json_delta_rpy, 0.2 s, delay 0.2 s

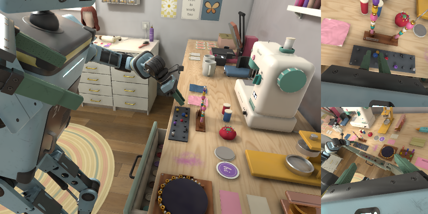R 268 -319 410, 62 48 -62, 49 -85 -17, 110. L 533 227 82, 63 -13 -77, -21 -98 -1, 22. Base. Camera 406 -601 529, 3 86 -50, 100 -1 4

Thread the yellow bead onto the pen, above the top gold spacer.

{"left": {"position": {"x": -2.6, "y": 4.5, "z": -6.3}, "rotation": {"roll": -0.3, "pitch": 0.0, "yaw": 0.4}}}
